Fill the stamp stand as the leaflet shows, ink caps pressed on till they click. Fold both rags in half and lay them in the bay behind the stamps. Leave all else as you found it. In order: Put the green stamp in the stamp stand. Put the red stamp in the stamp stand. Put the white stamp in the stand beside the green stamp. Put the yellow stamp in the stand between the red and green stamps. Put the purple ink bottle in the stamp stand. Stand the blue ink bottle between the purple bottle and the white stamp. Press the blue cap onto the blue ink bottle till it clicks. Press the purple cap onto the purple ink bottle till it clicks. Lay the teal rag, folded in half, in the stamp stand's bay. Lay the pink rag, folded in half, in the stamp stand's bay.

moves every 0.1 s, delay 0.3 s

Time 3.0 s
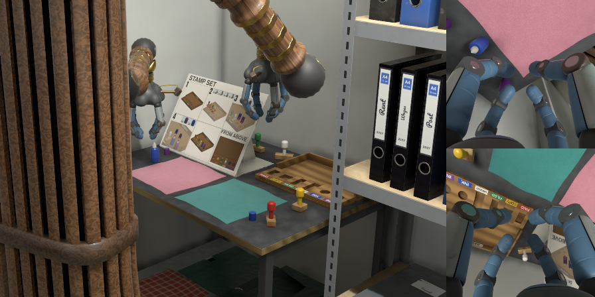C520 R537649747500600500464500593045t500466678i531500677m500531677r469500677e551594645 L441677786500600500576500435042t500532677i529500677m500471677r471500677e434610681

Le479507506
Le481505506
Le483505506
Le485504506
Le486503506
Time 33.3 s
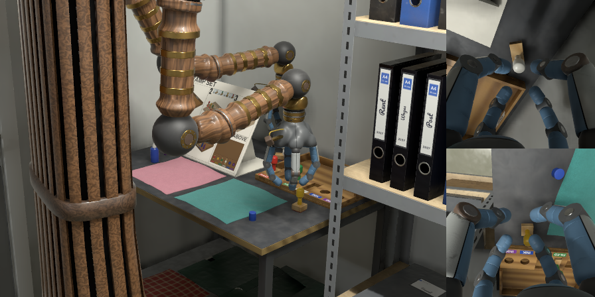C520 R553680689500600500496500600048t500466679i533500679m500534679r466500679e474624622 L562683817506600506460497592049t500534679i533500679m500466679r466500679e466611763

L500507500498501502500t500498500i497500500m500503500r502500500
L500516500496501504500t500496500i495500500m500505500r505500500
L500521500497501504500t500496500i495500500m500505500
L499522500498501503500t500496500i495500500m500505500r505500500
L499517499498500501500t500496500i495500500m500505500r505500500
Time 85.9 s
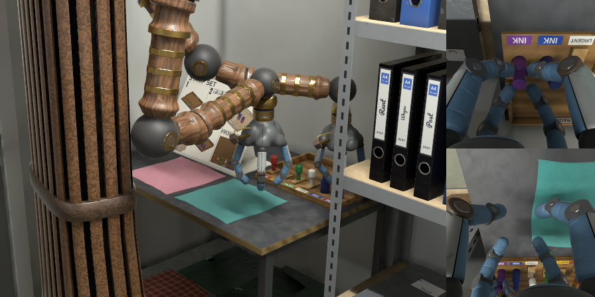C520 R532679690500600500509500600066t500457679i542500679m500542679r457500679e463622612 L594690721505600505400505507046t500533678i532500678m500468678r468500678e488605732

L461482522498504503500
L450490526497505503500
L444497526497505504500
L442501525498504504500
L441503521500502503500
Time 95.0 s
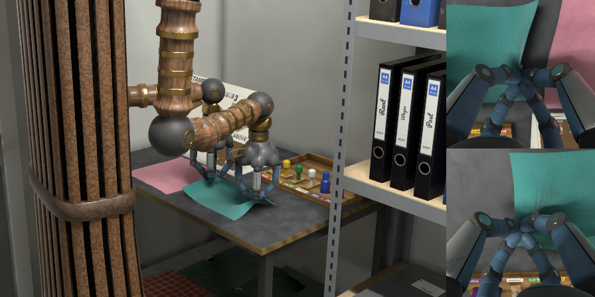C520 R530699707500600501510499600004t500489674i511498674m498512673r491500673e472623620 L497699746500600500400500509006t500513675i512500674m498488673r489499674e397619718

hold
R499500499
hold
hold
hold
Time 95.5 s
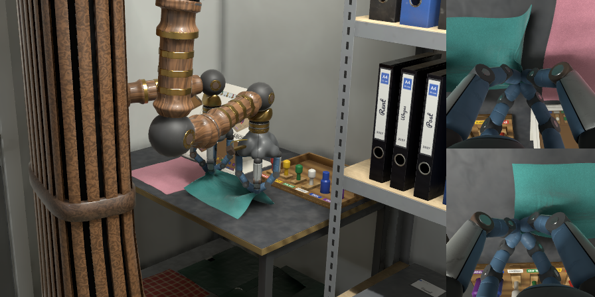C520 R530694707500600500510500600004t500489674i511498674m498512673r491500673e472623620 L497694746500600500400500509006t500513675i512500674m498488673r489499674e396619718

R502490500501500498500 L502490499501500499500
R505478500502499497500 L505478499502500497500
R507468499503499496500 L507468498504499496500
R509462499504499495500 L509462498505499496500
R513459500505499495500 L513459498505499495500i478500485
R517458501505499495500 L517458499505499494500
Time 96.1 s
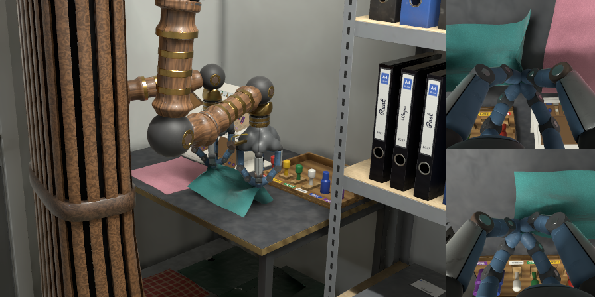C520 R533685707504600503509496600004t500489674i511498674m498512673r491500673e471623619 L499685746504600503400504508006t500513675i512500674m498488673r489499674e395619718

R522458502505499494500 L522458501505499494500
R527460503505499493500 L527461502505499494500
R536467506505499493500 L536467505506500494500
R544474509505499493500 L544474509506500493500
R549482515506500493500 L549482515506500493500
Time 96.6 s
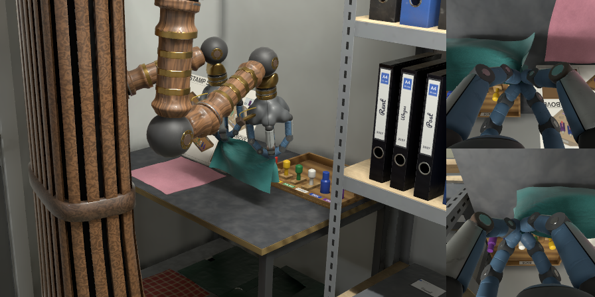C520 R544662708515598513505486599004t500489674i511498674m498512673r491500673e473623620 L510662746515598513401514507006t500513675i511500674m498488673r489499674e401621721

R550488520507500492500 L550488520507500493500
R549491524508500492500 L548492523507500492500
R546494528508500492500 L547494526507500491500
R545497530508500491500 L545497529508500490500
R544499531509500490500 L544499532509500490500
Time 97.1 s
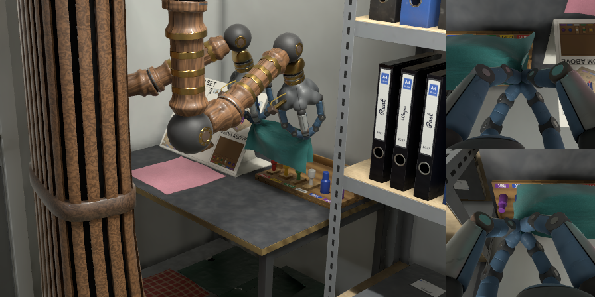C520 R572653718528593525502474597004t500489674i511498674m498512673r491500673e485624629 L538653756527593525404526509006t500513675i511500674m498488673r489499674e422624727

R543501532510500489500 L544501533510501489500t500486491
R543502533511500488500 L543502534511501488500
R542502535513500486500r519500487 L542503534512500486500
R541504535514500485500 L541504535513500484500
R539506536515500483500 L539506536514501483500
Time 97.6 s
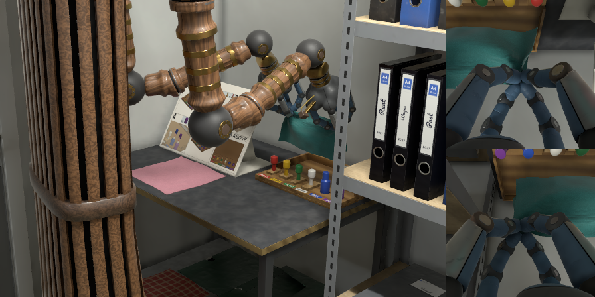C520 R598652736544581539496459591004t500489674i511498674m498512673r491500673e497622637 L565652774543581539410541515006t500514675i511500674m498488673r489499674e435623732

R538509536516500483500 L538509537515501483500
R535514534515500484500 L535514535515500483500
R531520529514500485500 L530521529513500485500
R519527519510500490500 L520528518509501490500
R507533509505500495500 L508534507504501495500
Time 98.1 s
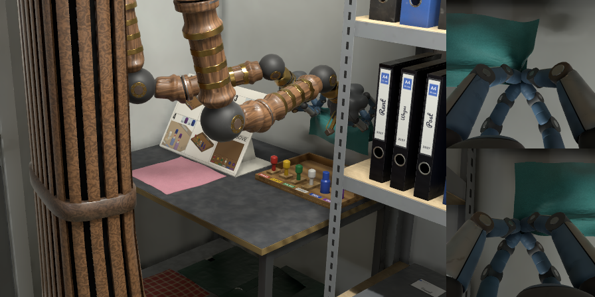C520 R621655754562556555483442579004t500489674i511498674m498512673r491500673e502621641 L587655793562556556423558527006t500514675i511501674m498488673r489499674e440623734

R499536502501500498500 L500536501
R496537498499500501500 L496537498499501501500
R495534496495500506500 L495534496495501505500
R494529496491500510500 L494529496491500509500
R494521495488500513500 L493521496488499514500
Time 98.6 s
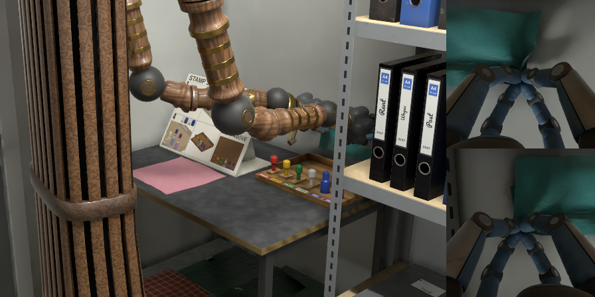C520 R629673762568542560475436573004t500489674i511498674m498512673r491500673e509618648 L595673800568542560431564533006t500514675i511501674m498488673r489499674e447622737

R493516493485500516500 L492516494485500517500
R490514492483500519500 L491514491482500519500
R487514490480500522500 L488515489480500522500
R485516487480500522500 L486517486480501522500
R484516486483500519500 L484517485482501519500
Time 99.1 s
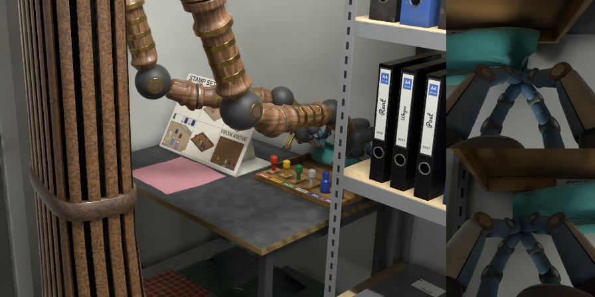C520 R625687758553571546491451586004t500489674i511498674m498512673r491500673e516615652 L591687796552571547415550519006t500514675i511501674m498488673r489499674e453620740

R482517484485500516500 L482516484485500516500
R481516483487500514500 L481515484488500513500
R481515482489500512500 L480515483489500512500
R481513481490500512500 L479514483489500512500
R482512481490500511500 L479513484490500511500
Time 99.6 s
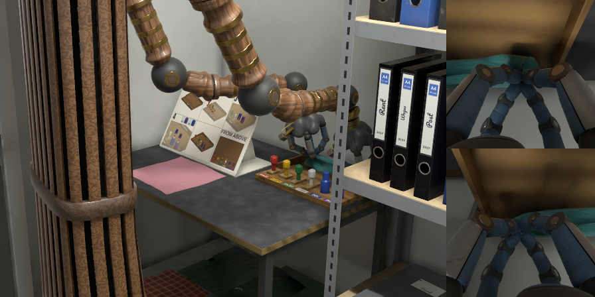C520 R615698749525595521503478597004t500489674i511498674m498512673r491500673e526608661 L581697788524595522403523509006t500513675i511501674m498488673r489499674e464616745

R484509483491500510500 L481510486491500510500
R487507486493500507500 L486506489494500507500
R494502493497500503500 L493502494497500503500
hold
L499499500
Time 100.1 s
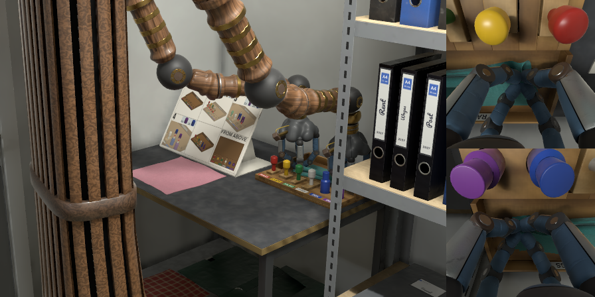C520 R605704740507600505506495600004t500489674i511498674m498512673r491500673e530605664 L571704779506600506400506506006t500513675i511501674m498488673r489499674e467615746

hold
hold
hold
L499499500
hold
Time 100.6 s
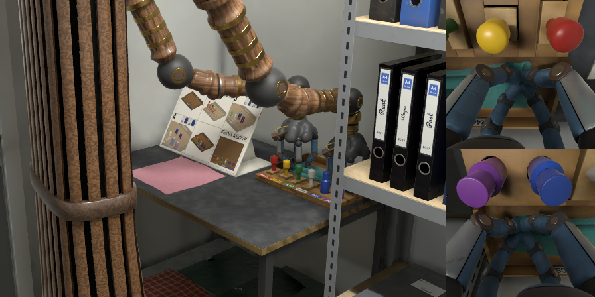C520 R605704740506600504506495600004t500489674i511498674m498512673r491500673e530605664 L570704779506600505400505506006t500513675i511501674m498488673r489499674e467615746

hold
R500488501501500499500 L501487500501500499500
R502475503503500498500 L503474502503500498500
R504466505504500495500 L505466503505500496500
R504462506506500493500 L507461505506500493500
R506460509508499492500 L509460507508499491500
R509461510510499490500 L511461509510499490500
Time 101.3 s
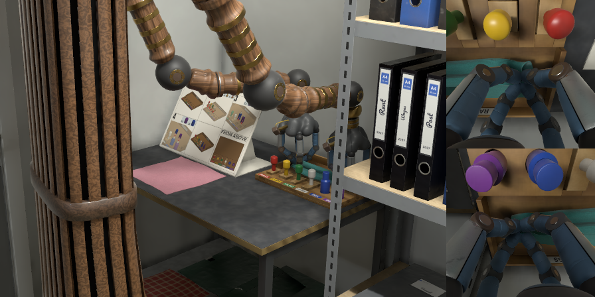C520 R607695741510599508506491599004t500489674i511498674m498512673r491500673e527608661 L572695780509599509401509507006t500513675i511501674m498488673r489499674e465616745

R512463512513500486500 L513463511512500487500
R515466514515500484500 L515466513515500484500
R517469516517500481500 L517469516518500481500
R519472518519500479500 L519472518520500479500
R518480518521500478500 L519480518521500478500
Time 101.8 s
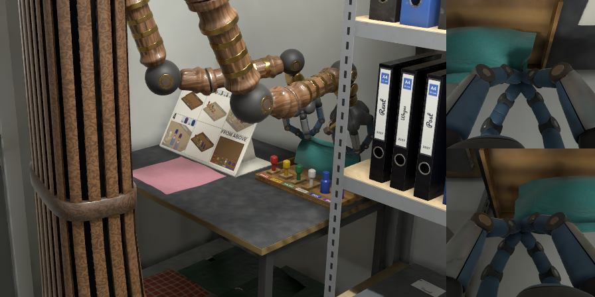C520 R612676747529592526502473596004t500489674i511498674m498512673r491500673e520613655 L579676786528592525404527509006t500513675i511501674m498488673r489499674e458618743

R518487518521500477500 L519487517521500478500
R516496516519500479500 L517496515519500479500
R514504514516500482500 L515504512516501482500
R509513509512500487500 L510513508512501487500
R504518505508500492500 L505520504507501492500
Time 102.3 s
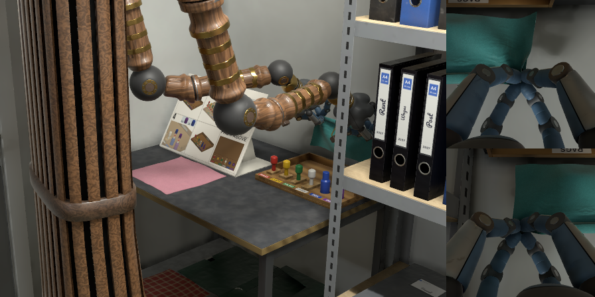C520 R625663759562557555483442579004t500489674i511498674m498512673r491500673e509619646 L591663798561557556423558526006t500514675i511501674m498488673r489499674e446622737

R501514501 L501515500
L499505499501500499500
hold
hold
hold
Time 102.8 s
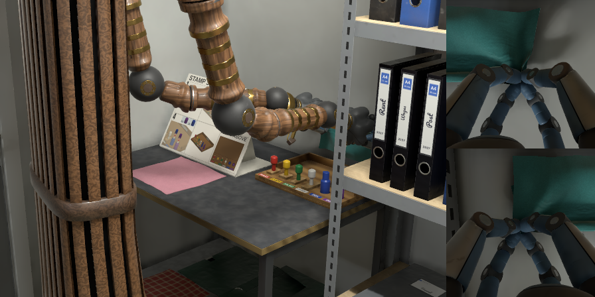C520 R629669762568541560475435572004t500489674i511498674m498512673r491500673e509619646 L595669800568541561431564533006t500514675i511501674m498489673r489499674e446622737

hold
hold
hold
hold
hold
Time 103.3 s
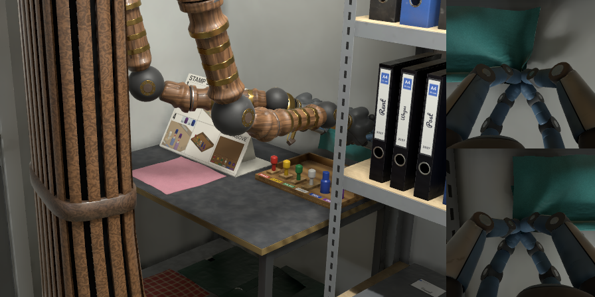C520 R629669762568541560475435572004t500489674i511498674m498512673r491500673e509619646 L595669800568541561431564533006t500514675i511501674m498489673r489499674e446622737

hold
hold
hold
R499499500
hold
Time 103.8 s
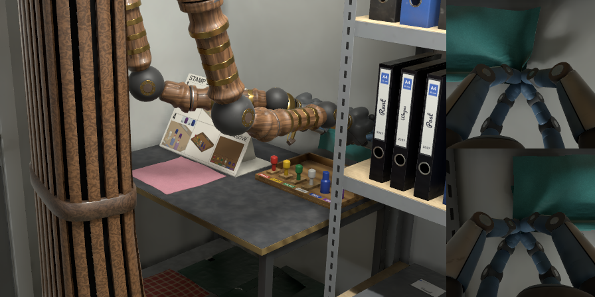C520 R629669762568541560475436572004t500489674i511498674m498512673r491500673e509619646 L595669800568541561431564533006t500514675i511501674m498489673r489499674e446622737

hold
hold
hold
hold
hold
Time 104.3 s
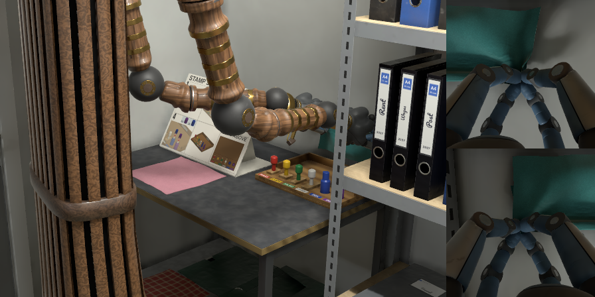C520 R629669762568541560475435572004t500489674i511498674m498512673r491500673e509619647 L595669800568541561431564533006t500514675i511501674m498489673r489499674e446622737

hold
hold
hold
R498510499 L499510499500500499500
R498520499 L499520499
R498524498498500502500 L498524499498501502500
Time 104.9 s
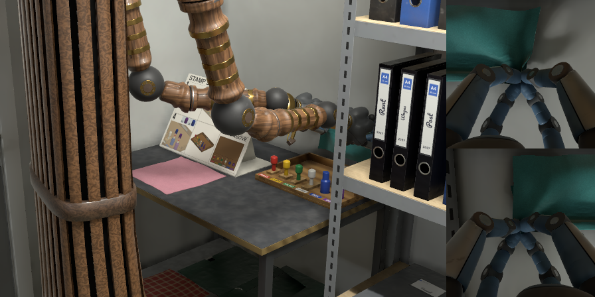C520 R629669762568541560475436572004t500489674i511498674m498512673r491500673e509619647 L595669800568541561431564533006t500514675i511501674m498489673r489499674e446622737

R498522497495500505500 L497522498495501505500
R496518495491500509500 L495518496492500509500
R494514494488500513500 L493515494488500513500
R491513493484500517500 L491513493484500518500
R490513491481500521500 L490513491481500521500
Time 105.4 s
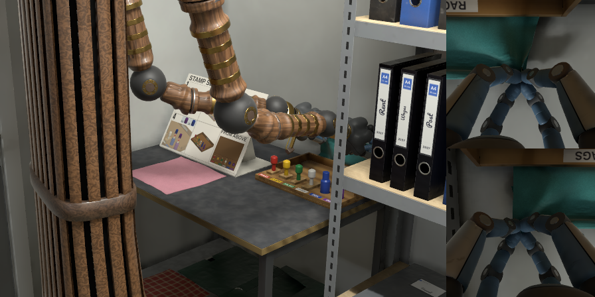C520 R628680761566546559477437574004t500489674i511498674m498512673r491500673e510618648 L595679800567545559429563532006t500514675i511501674m498489673r489499674e448621738

R489513490481500522500 L490514488480500521500
R487515489482500520500 L488516487481500520500
R485515487484500517500 L486515487484500517500
R484514486487500514500 L484514486487501514500
R484514485489500512500 L483514486489500512500
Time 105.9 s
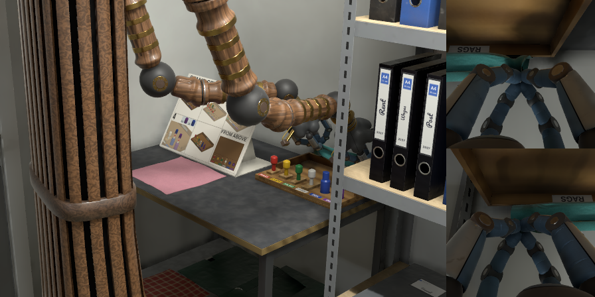C520 R622691756542582538497460591004t500489674i511498674m498512673r491500673e522612656 L588691794543582538410541514006t500513675i511501674m498488673r489499674e459618743

R484513484490500511500 L482513486490500511500
R484512484490500510500 L482513485491500511500
R483512483491500510500 L482512486491500510500
R484510483492500510500 L482511486491500509500
R486508484492500509500 L483509487492500509500
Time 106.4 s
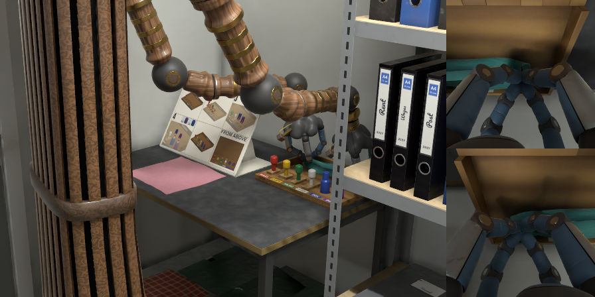C520 R613700747520596518504481598004t500489674i511498674m498512673r491500673e528607661 L579699786521596518402520508005t500513675i511501674m498488673r489499674e465616746

R489505488494500506500 L488505491495500506500
L494501496498500503500
R498500498 Lm502519487
hold
hold
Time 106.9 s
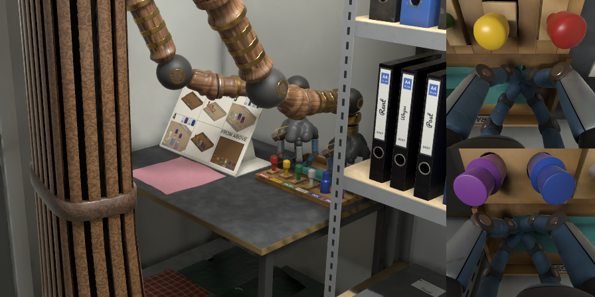C520 R605705740506600506506494600004t500489674i511498674m498512673r491500673e530605663 L571704780507600506400507506005t500513675i511501674m498488673r489499674e467615746

hold
R500500499t500509494i484502488m502486490r514500490 L499500501t500490494i483499489m502514491r516501489
R500500498499500499500t500494500i501502498m502502499r496500499 L498500501t500505500i501499498m502498499r499501498
R501500497t500479504i520502504m502520505r477500505 L497499501501500501500t500520503i520499503m502480504r480501503
R501500496498500500500t500481503i525502505m502525506r472500506 L496499501501500502500t500521503i525499504m502475505r476501504
R501499495497500500500t500480504i527501506m501524506r475501506 L496499501501500503500t500520504i525500505m501475506r475501505
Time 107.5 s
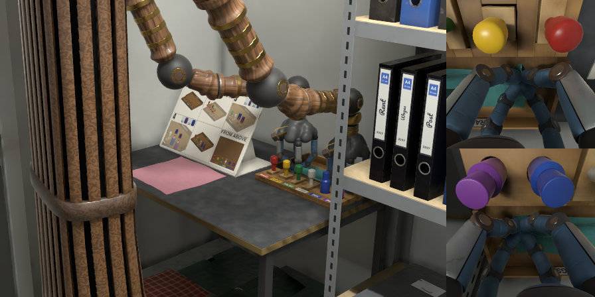C520 R605705739506600505506495600005t500488674i512498674m498513673r491500672e531605664 L570705780506600505400505506007t500514675i512501674m498487673r488499674e467615747

R501498494496500499500i514500503m501512503r487500503 L494499502501500504500t500509502i514500503m501488503r487500503
R501497491495500499500m500504501 L491497502501500505500i509500502
R501496489494500499500 L489496502501500506500
R502494488494500499500 L489494503501500506500i505502502m500501500
R502490489494500499500i503496501m500499500 L489491503502499505500r499502500
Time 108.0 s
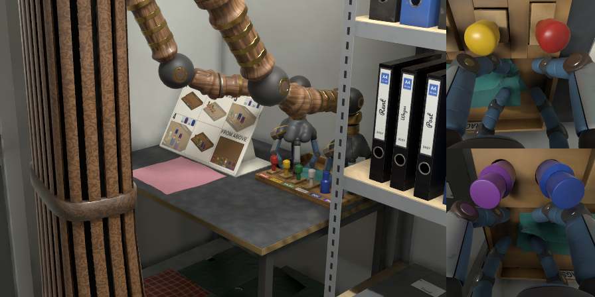C520 R606704737507600499506501600054t500464679i536502679m500538679r463501679e532604665 L567704781499600507400499506055t500537679i536498678m500462679r463500679e468614747

R501480491t500497501i504495501 L491481502i504505502
R500468495499500500500t500493502i504495501r496496501 L493471501500500502500t500506502i503504501r497504501
R492460500502500503500i500499500r498498501 L491461498497500499500i499501500r498502501
R485458501504500505500t500499500i499501500r499500500 L487456494495500496500t500501500i497499499r499500500
R482464499505500505500t500501500r501501500 L485462493494500495500t500499500r500499500
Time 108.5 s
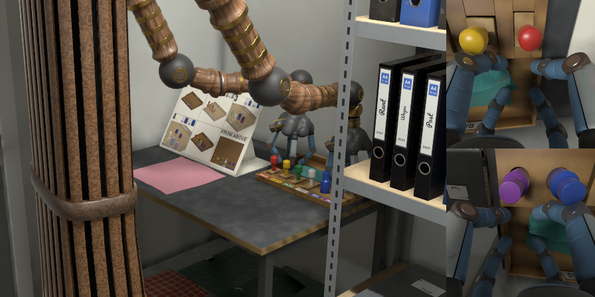C520 R607695733508599491506508599055t500463679i539499679m500537679r463500679e531605663 L563696783493599509400492505055t500537679i541501680m500463679r463500678e468614747

R482473496505500505500 L487472494495500496500
R489485497503500503500i499501500 L493485497497500498500
R496495499 Li499500500
hold
hold
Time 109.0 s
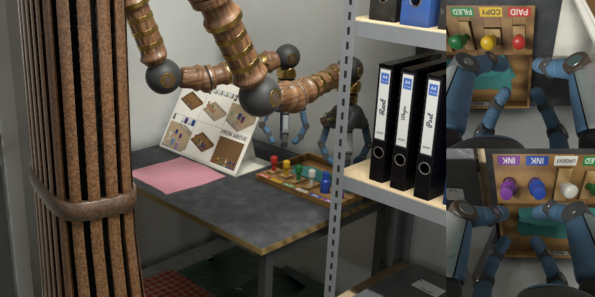C520 R599679732501600500506500600055t500462679i538500679m500537679r463500679e525610657 L557679780500600500400500506055t500537679i538500679m500463679r462500679e458618745

hold
R499498499
R499498499 L498498498
R500498499
R500498499 L499499499
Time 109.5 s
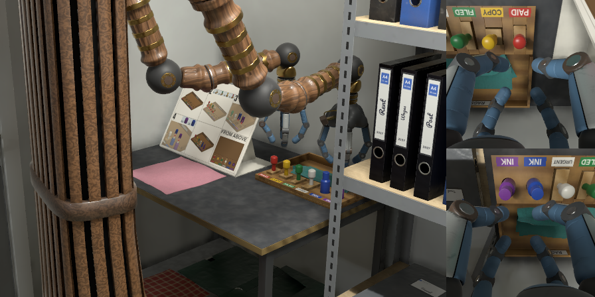C520 R599679733500600499506501600055t500462679i537500679m500537679r463500679e526610658 L557679780500600500400500506055t500537679i537500679m500463679r462500679e459618745

hold
hold
R504499508501500499500t500503500i496500500m500496500r503500500 L510499501501500499500t500496500i497500500m500503500r503500500
R510500516502500498500t500509500i491500500m500491500r509500500 L521499504502500498500t500491500i491500500m500508500r508500500
R513501519503500498500t500512500i487500500m500487500r512500500 L527500505502500497500t500487500i488500500m500512500r512500500
R513502520503500498500t500513500i486500500m500487500r513500500 L528502505502500497500t500487500i487500500m500512500r512500500
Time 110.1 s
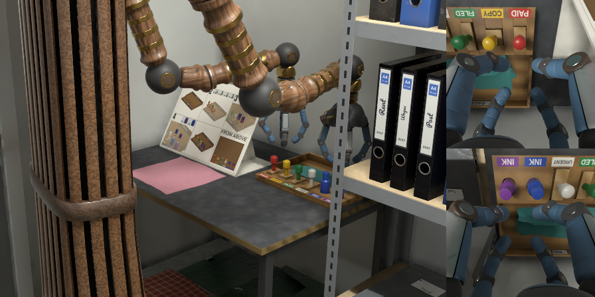C520 R599679733500600500506500600055t500462679i537500679m500537679r463500679e526609658 L557679780500600500400500506054t500537679i537500679m500463679r463500679e460618745

R514502521503500497500t500513499i486500499m500486499r513500499 L527503506503500497500t500487500i487500500m500513500r513500500
R513503520503500497500t500503499i495500498m500495498r505500498 L527503506503500497500t500494500m500511500r512500500
R512506519503500497500t500509495i485500492m500485492r514500492 L526506505502500497500t500495499i493500499m500506499r506500499
R512510518503500497500t500504500i496500500m500496500r504500500 L523511505502500497500
R511518513t500505498i493500497m500493497r506500497 L517518506t500494498i493500497m500506497r505500497
